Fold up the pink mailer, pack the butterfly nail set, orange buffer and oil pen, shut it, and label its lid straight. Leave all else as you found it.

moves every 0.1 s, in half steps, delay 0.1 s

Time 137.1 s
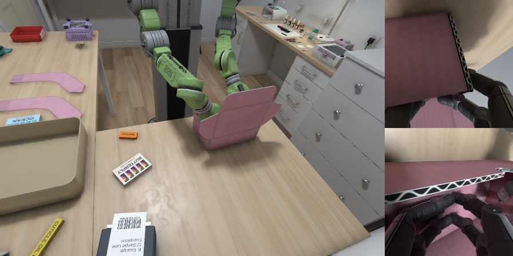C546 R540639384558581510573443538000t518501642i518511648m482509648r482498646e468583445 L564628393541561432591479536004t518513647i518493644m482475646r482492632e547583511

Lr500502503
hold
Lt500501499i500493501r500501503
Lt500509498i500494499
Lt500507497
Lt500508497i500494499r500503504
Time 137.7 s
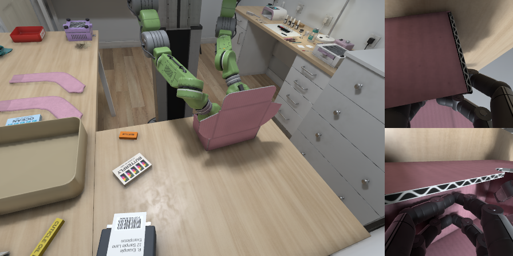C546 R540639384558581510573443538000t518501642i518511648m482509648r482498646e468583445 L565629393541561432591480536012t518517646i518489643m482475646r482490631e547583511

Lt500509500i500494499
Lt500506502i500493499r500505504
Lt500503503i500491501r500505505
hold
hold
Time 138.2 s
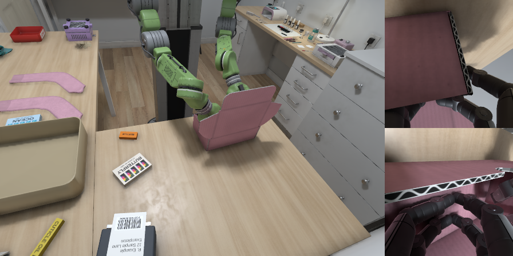C546 R540639384558581511573443538000t518501642i518511648m482509648r482498646e468583445 L565629393540561432591480536030t517527647i518481643m482475646r482490630e547583511

hold
R500478500t501498503i500487495m500488495r500508497 L502528508
R499446498500500504500t501485506i500501499m500501499r500494502 L501510506
R497416495496502524500t500463506i500527501m500528501r500468503 L500494504506500506500
R487410494490506546500t500451502i500545499m500541500r500452501 L501478502503498512500i500494502r500503504
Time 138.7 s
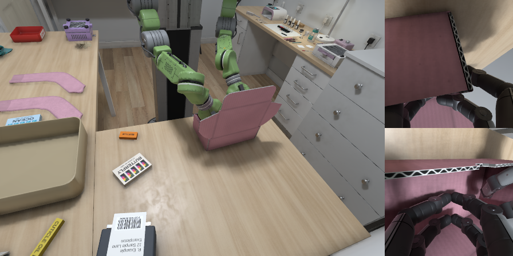C546 R539632384556583510574445538002t519492647i518510647m482510648r482495647e467583445 L564629393540563434591480536032t517526647i518478643m482475646r482491632e547583511

R463410490490516557500i500542499m500544499 L504464500500498523500i500491502r500503504
R434422484494528555500t500476497i500527497m500528497r500470497 L504456500503498531500t500499500i500495502r500502503
R399450477501542539500e500478493 L502456496513498532500i500500501r500501501
R374474469505552523500i500504499e473492502 L503458489527498528500t501499500i500503501e500488472
R362490458507556515500 L505462485538498524500r500499499
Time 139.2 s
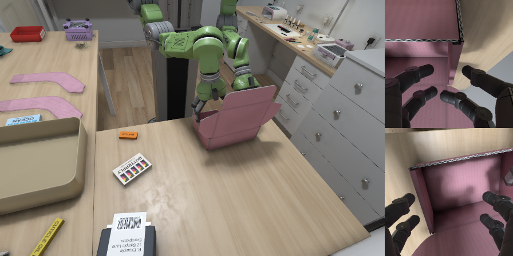C546 R523615380519598499596481519096t518444647i518556647m482556647r482445647e472574443 L565620393526575439593498537038t517526647i518472646m482475646r482495637e546580509

R365494447507558512500 L509464488545500520500
R376496430507560512500 L524462509545500517500
R387494414506560513500 L541462536543500516500
R396494406506558513500 L554462558537500515500
R397494404506558513500 L558464568534500514500
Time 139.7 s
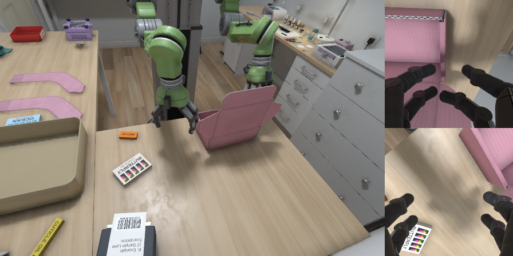C546 R491613362509600498594491468098t518443647i518557647m482557647r482443647e464570437 L571611396512595470593500537035t518525647i518474646m482475646r482495636e549572490

R398498405505554511500 L556468569531500512500
R403504409502550511500 L550470563530498510500
R415518425501536509500e479482435 L542476554526498508500
R429530445499520505500e480494451 L536480544520500506500
R448538464e481502469 L529486536516500504500
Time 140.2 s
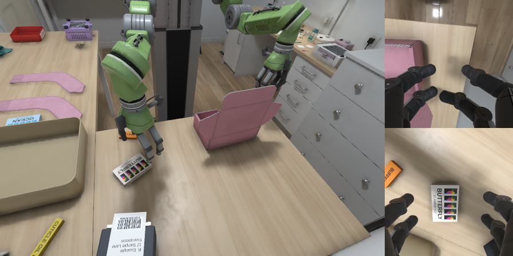C546 R467615340500600501575500434098t518443647i518557647m482557647r482443647e460561417 L583604411503600493593500537035t518525647i518474646m482475646r482495636e554562486

R462532476e486502481 L522488529512500504500
R478520490498502501500e491502489 L511494519
Re498502497 L504496507503500501500
L499500503
hold
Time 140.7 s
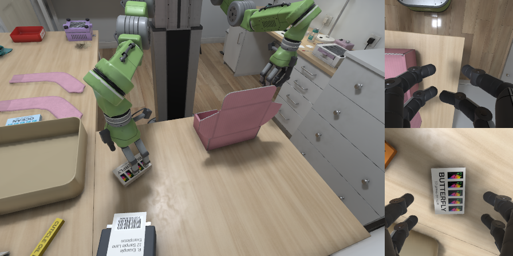C546 R460621336500600500573500432098t518443647i518557647m482557647r482443647e456561413 L587602416500600500593500536035t518525647i518474646m482475646r482495636e556559485

hold
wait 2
R502498503
hold
hold
R499498503
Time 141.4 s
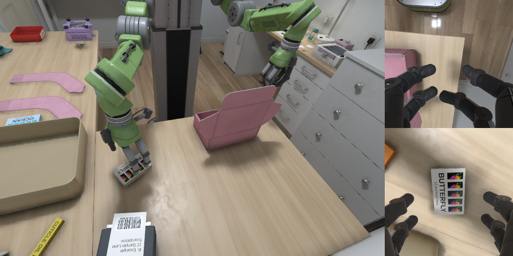C546 R461621336500600500573500432098t518443647i518557647m482557647r482443647e456562413 L587602416500600500593500536035t518525647i518474646m482475646r482495636e556559484

hold
R499514503t500507500i500495500m500496500r500504500
R498542501
R497562499t500505500i500495500m500495500
R497562499i500497500m500496500r500504500
R498552501i500498500
R499546503t500499500i500499500m500499500r500499500
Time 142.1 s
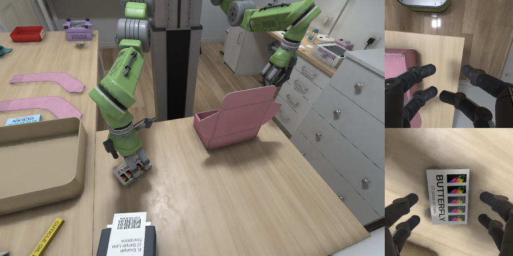C546 R460631335500600501573501432086t518449647i518551647m482552647r482447647e456564412 L587602416500600500593500536035t518525647i518474646m482475646r482495636e556559484

R499530503t500503500i500490500m500491500r500508500
Rt500501500i500499500m500499500r500501500
Rt500504500i500494500m500493500r500507500
R501498502t500499500i500504500m500503500r500498500
hold
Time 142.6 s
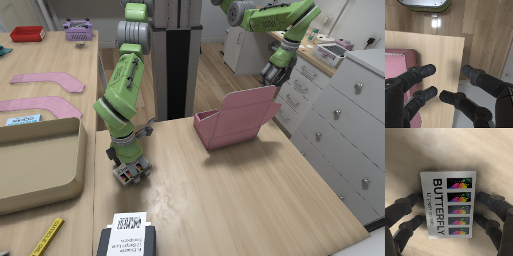C546 R460638335500600500573500432080t518451647i518547647m482547647r482452647e456565412 L587602416500600500593500536035t518525647i518474646m482475646r482495636e556559484

Rt500503500i500495500m500496500r500504500
Rt500505500i500495500m500495500r500504500
Rt500506500
R499498503t500504500i500495500m500495500r500504500
Rt500503500i500495500m500495500r500504500
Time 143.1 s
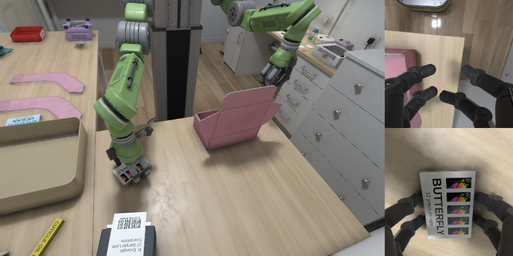C546 R460638335500600500573500432072t518455647i518543647m482544647r482455647e456565412 L587602416500600500593500536035t518525647i518474646m482475646r482495636e556559484

Rt500504500i500495500m500495500r500504500
Rt500505500i500495500m500495500r500505500
Rt500501500i500499500m500499500r500501500
Rt500503499i500493499m500493499r500506499
Rt500507499i500488498m500488498r500511498
Rt500510499i500485498m500485498r500514498
Rr500514498
hold
Rm500488498
R501488502
R501468502
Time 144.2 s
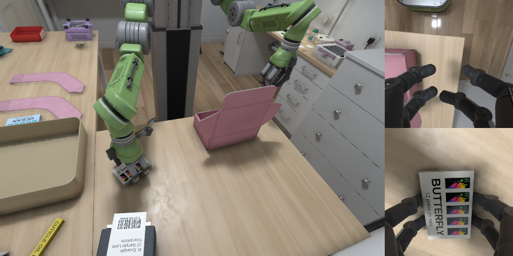C546 R460638335500600500573500432062t518460647i518538646m482538646r482460646e456565412 L587602416500600500593500536035t518525647i518474646m482475646r482495636e556559484

R499446503
R499432503
R508420509500496500500
R523406523500490500500
R548418548500480500500
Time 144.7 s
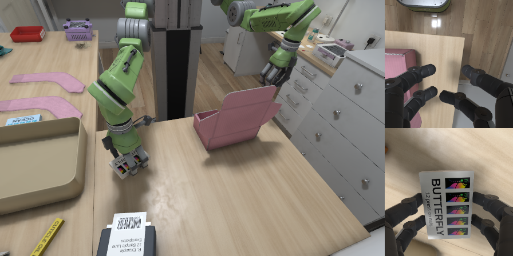C546 R461625336500600500574500432062t518460647i518538646m482538646r482460646e456563413 L587602416500600500593500536035t518525647i518474646m482475646r482495636e556559484

R575450574502468499500e529514552
R596482592503460501500e534530564
R603494596503458501500
R604498598503458501500
R603500596502458499500
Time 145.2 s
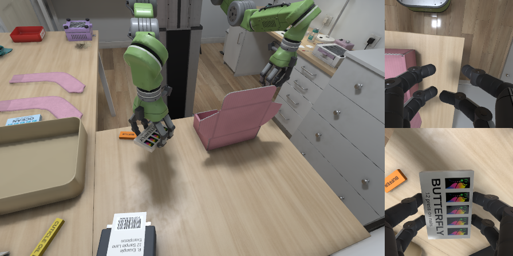C546 R479613353499600499589500454062t518460647i518538646m482538646r482460646e463567427 L587602416500600500593500537035t518525647i518474646m482475646r482495636e556558484

R605500593502458499500
R611502587503456498500
R618504575504456500500
R626506561503456501500
R632508548502456499500
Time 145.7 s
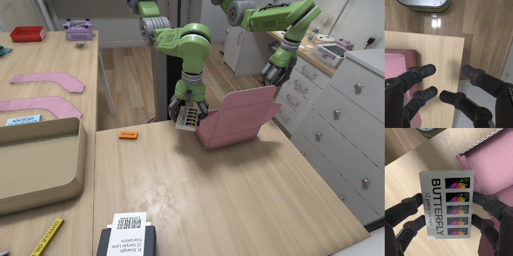C546 R507613375499600500599500490062t518460647i518538646m482538646r482460646e470569441 L587602416500600500593500536035t518525647i518474646m482475646r482495636e556558484

R633508541501456497500
R624508535501460497500
R610506531501466497500
R589504528501472497500
R566502521499478498500
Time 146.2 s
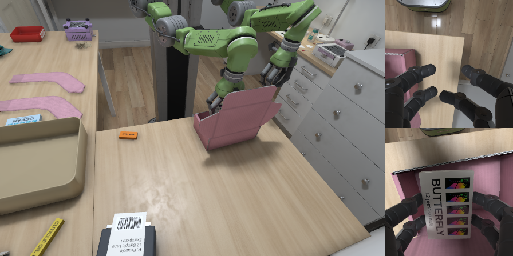C546 R539616385499600500597501525062t518460647i518538646m482538646r482460646e485566439 L587602416500600500593500536035t518525647i518474646m482475646r482495636e556559484

R541502513499486498500
R518500506
hold
hold
hold
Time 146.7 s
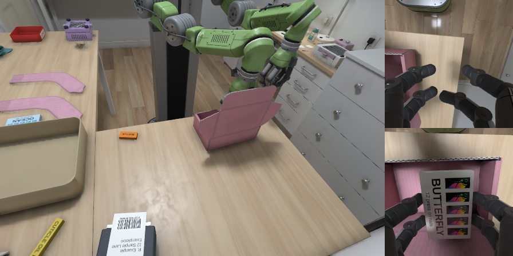C546 R549616387500600500593500536062t518460647i518538646m482538646r482460646e491565438 L587602416500600500593500536035t518525647i518474646m482475646r482495636e556559484

hold
hold
R496498500
hold
hold
hold
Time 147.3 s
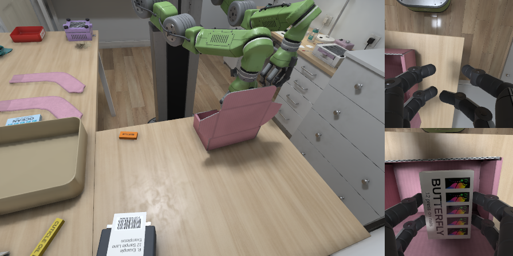C546 R548616387500600500593500536062t518460647i518538646m482538646r482460646e491565438 L587602416500600500593500536035t518525647i518474646m482475646r482495636e556558484

R498524504
R498550504
R496570505
R498568501500498500500
R497562502
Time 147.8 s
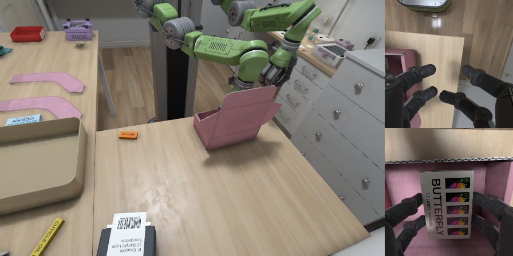C546 R548627388500600500593500536062t518460647i518538646m482538646r482460646e490568439 L587602416500600500593500536035t518525647i518474646m482475646r482495636e556558484

R498550501
R497538502
R498524501
R498512501
hold
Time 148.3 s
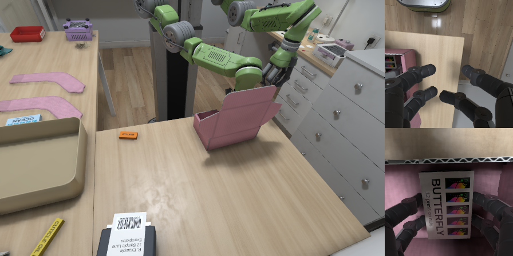C546 R548637387500600500593500536062t518460647i518538646m482538646r482460646e490571439 L587602416500600500593500536035t518525647i518474646m482475646r482495636e556558484

hold
Rt500507499i500490499m500491499r500510499
R498496501t500502500i500497500m500497500r500503500
Rt500499500i500501500m500501500r500499500e498510501
Rt500499500i500501500m500501500r500499500
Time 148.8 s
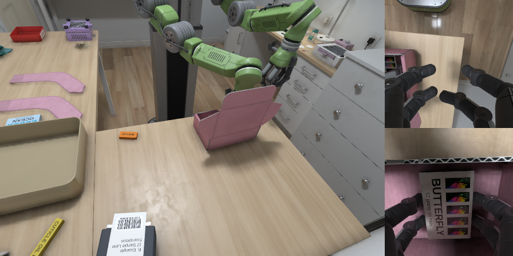C546 R548637387500600500593500536064t518459647i518539647m482539646r482459647e490571439 L587602416500600500593500536035t518525647i518474646m482475646r482495636e556558484

Rt500498500i500502500m500502500r500498500
R497494502t500498500i500502500m500502500r500498500
R497482502t500494500i500507500m500507500r500494500
R499468503t500496500r500495500
R499452503r500497500
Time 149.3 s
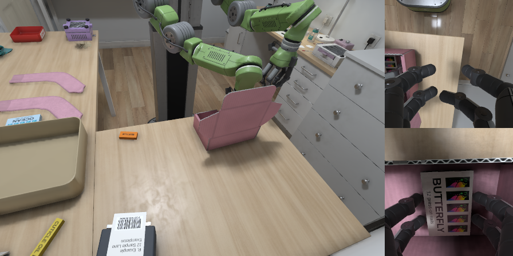C546 R548635387500600500593500536074t518454647i518544647m482544647r482455647e490572439 L587602416500600500593500536035t518525647i518474646m482475646r482495636e556558484

R498438501m500502500e501488497
R496418500500504500500e501482495
R483408499500510500500
R449426493500530500500
R413460487501552502500
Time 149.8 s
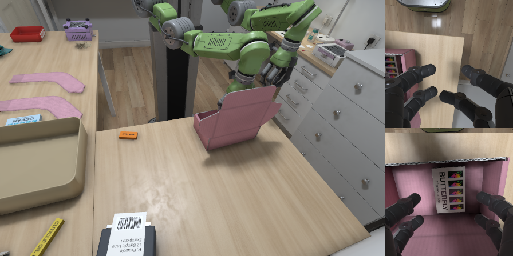C546 R546617387500600499595500532078t518453647i518547647m482547647r482453647e490568439 L587602416500600500593500536035t518525647i518474646m482475646r482495636e556558484

R392484484503564501500
R387492484502568499500
R387498484501568502500
R390498485501568502500
R392498484501566502500
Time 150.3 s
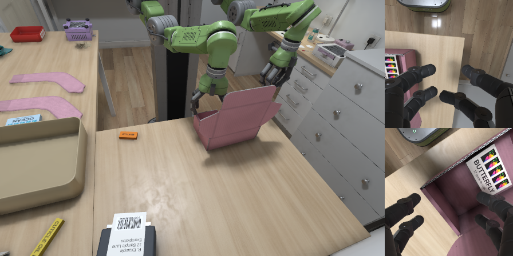C546 R519613383500600500597500476078t518453647i518547647m482547647r482453647e476568443 L587602416500600500593500536035t518525647i518474646m482475646r482495636e556558484

R390498485501566502500
R390498485501566502500e460504515
R392496484498566501500
R392496484499568503500
R392496484501566502500
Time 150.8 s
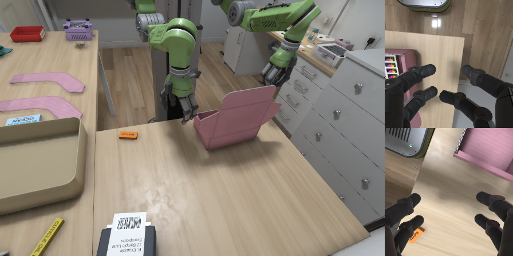C546 R492613379501600500567499426078t518453647i518547647m482547647r482453647e464569448 L587602416500600500593500536035t518525647i518474646m482475646r482495636e556559484

R391498487501566502500
R390498485498566501500
R393502486498562501500
R396508486499556503500e477502493
R410520487501538502500
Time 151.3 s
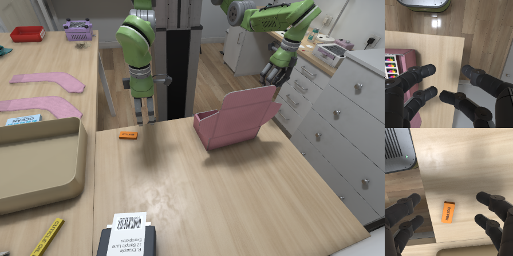C546 R464613375501600500516500401078t518453647i518547647m482547647r482453647e456567450 L587602416500600500593500536035t518525647i518474646m482475646r482495636e556558484

R428532490501520502500
R446536493498508501500
R462530495
R478518499
hold
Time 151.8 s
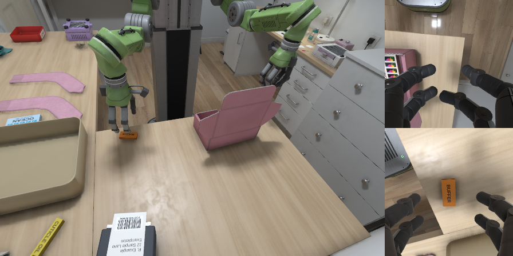C546 R449621372500600500501500400078t518453647i518547647m482547647r482453647e452570448 L587602416500600500593500536035t518525647i518474646m482475646r482495636e556559484

hold
hold
hold
hold
R501498502
R502498503
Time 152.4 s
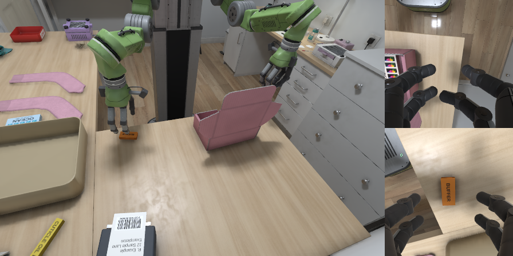C546 R448621372500600500502500400078t518453647i518547647m482547647r482453647e452570448 L587602416500600500593500536035t518525647i518474646m482475646r482495636e556559484

hold
hold
hold
R500528500t500506500i500494500m500494500r500506500
R498556501t500511500i500489500m500489500r500511500
R498568501t500512500i500488500m500488500r500512500
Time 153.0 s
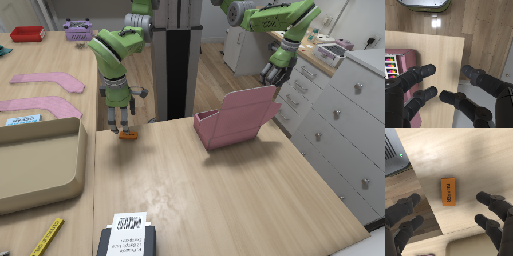C546 R449622372500600500502500400076t518454647i518546647m482546647r482454647e452571448 L587602416500600500593500536035t518525647i518474646m482475646r482495636e556559484

R498560501t500511500i500489500m500489500r500511500
R499550503t500503499i500494499m500494499r500506499
R499538503t500501500i500499500m500499500r500501500
R499522503t500501500i500499500m500499500r500501500
Rt500506499i500494499m500494499r500506499
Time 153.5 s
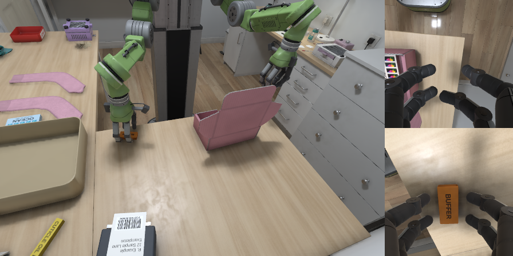C546 R449637372500600500502500400050t518467646i518533646m482533646r482467646e452576449 L587602416500600500593500536035t518525647i518474646m482475646r482495636e556559484

Rt500502500i500498500m500498500r500502500
Rt500502500i500496500m500496500r500504500
Rt500501501i500499501m500499501r500501501
Rt500504500i500496500m500496500r500504500
Rt500504500i500496500m500496500r500505500
Rt500505500i500495500m500495500r500505500
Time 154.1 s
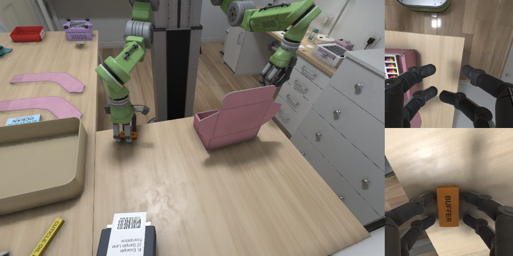C546 R448638372500600500502500400041t518472647i518528646m482528646r482472647e452577449 L587602416500600500593500536035t518525647i518474646m482475646r482495636e556559484

Rt500504500i500496500m500496500r500505500
Rt500504500i500496500m500496500r500505500
Rt500505500i500495500m500496500r500505500
Rm500496500r500505500
Rt500501500i500499500m500499500r500501500
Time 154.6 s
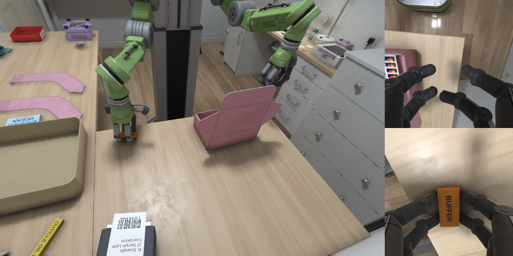C546 R448638372500600500502500400028t518478647i518522647m482523647r482479647e452577449 L587602416500600500593500536035t518525647i518474646m482475646r482495636e556559484

Rt500503499i500494498m500494498r500506498
Rt500507497i500489496m500489496r500511496
Rt500509496i500487495m500487495r500513495
Rt500508497i500488496m500488496
Rm500489497
R501494502i500490497
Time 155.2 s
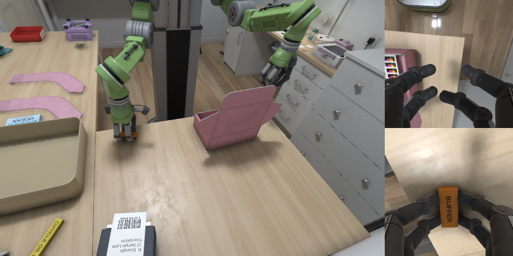C546 R448638372500600500502500400021t518481645i518518645m482519645r482482645e452577449 L587602416500600500593500536035t518525647i518474646m482475646r482495636e556559484

R501478502r500510497
R501458502
R499438503e500484493
R504424502501498502500e502480492
R524412504501486502500
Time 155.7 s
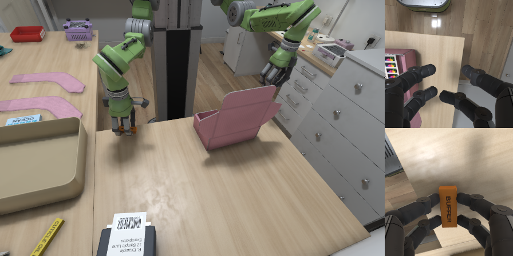C546 R449629372500600499502499400020t518482645i518517645m482518645r482483645e452574449 L587602416500600500593500536035t518525647i518474646m482475646r482495636e556559484

R550410509502472499500
R587440515502452499500
R615474519502438499500
R628498523502430499500
R630502522502428499500
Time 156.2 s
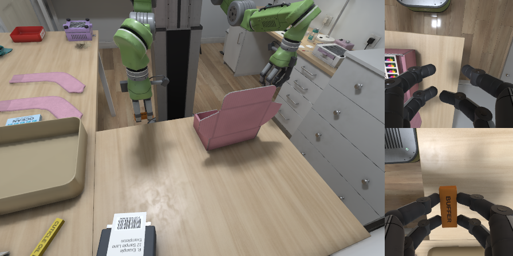C546 R468614375500600500538500407020t518482645i518517645m482518645r482483645e456569449 L587602416500600500593500536035t518525647i518474646m482475646r482495636e556558484

R628502523500428500500e534510491 Le502498499
R628502523500428500500
R628502523501428497500
R630502522501428497500
R630502522501428497500
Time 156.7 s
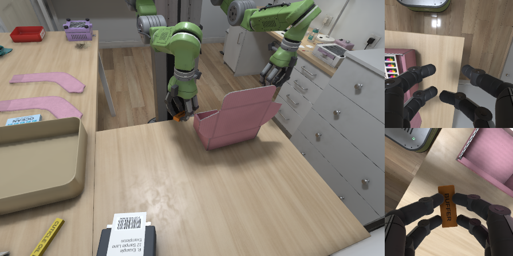C546 R501615380499600500585501448011t518486644i518513644m482518645r482482646e465570447 L587602416500600500593500536035t518525647i518474646m482475646r482495636e556558484

R628502523502428499500
R627502521502428499500
R625502520501430497500
R615500519501436497500
R598500518499444498500
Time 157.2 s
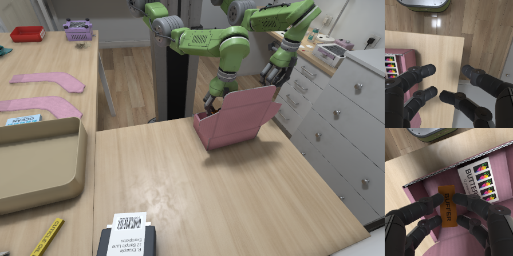C546 R533616385499600501600501508011t518486644i518513644m482518645r482482646e481568441 L587602416500600500593500536035t518525647i518474646m482475646r482495636e556558484

R575500515499458498500
R553500510499470498500
R526498505501484497500
hold
R498498501
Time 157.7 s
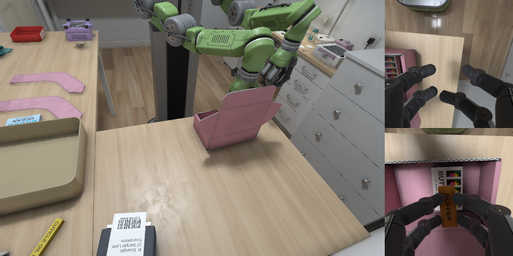C546 R549616387499600501593501536011t518486644i518513644m482518645r482482646e491565438 L587602416500600500593500536035t518525647i518474646m482475646r482495636e556558484

R498498501499500498500
Re500498500 Le502508496
hold
Rt500501500
R497504502
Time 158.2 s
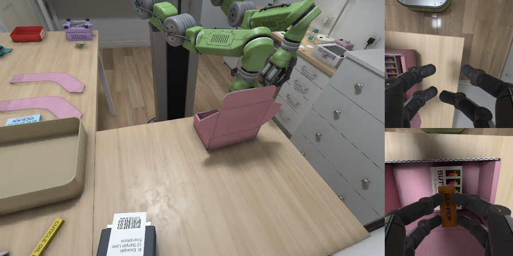C546 R549616387500600500593500536011t518486644i518513644m482518645r482482646e491565438 L587602416500600500593500536035t518525647i518474646m482475646r482495636e556559484

R497522499
R501542497
R501556497
R500558500
R498550501
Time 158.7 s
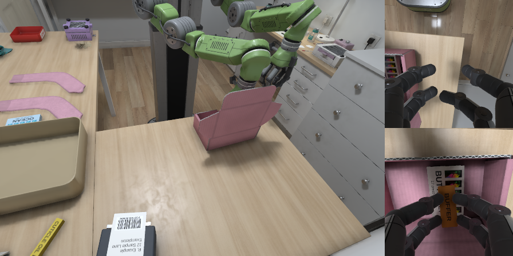C546 R549625387500600501593500536011t518486644i518513644m482518645r482482646e491567438 L587602416500600500593500536035t518525647i518474646m482475646r482495636e556559484

R498538501
R497528502
R497522502
Rt500504499i500493498m500492497r500510497
R495514503m500491498
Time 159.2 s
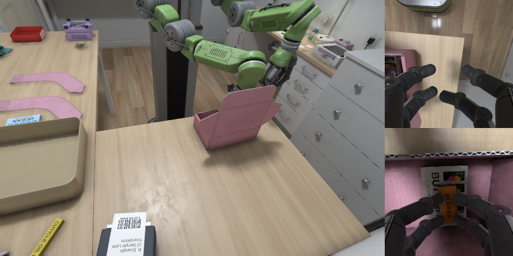C546 R549632387500600500593500536012t518486644i518514644m482515644r482485645e491570438 L587602416500600500593500536035t518525647i518474646m482475646r482495636e556559484

hold
Rm500491497
Rr500510497 L498500501500498500500
Rt500498501i500498499m500497499r500504499 L497498502500494500500
R495510503t500489502i500509501m500508501r500492501 L498498504500488500500
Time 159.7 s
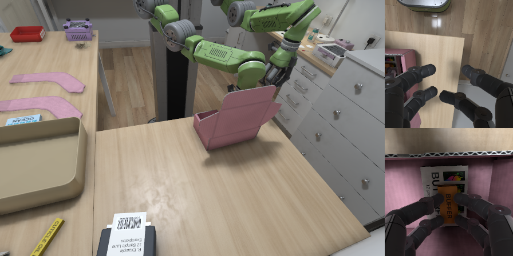C546 R549632386500600500593500536012t518486644i518515645m482516645r482485645e491570438 L587602416500600500593500537035t518525647i518474646m482475646r482495636e556559484

Rt500482503i500517502m500515502r500484502 L496498505500484500500
Rt500481503i500518502m500517502r500482502 L494500506500480500500
R497504502t500485501m500515501r500486501 L492500507500478500500
R498494504t500496500m500509500r500494500 L492498510500476500500
R498482504m500506500r500498500 L493496511500474500500
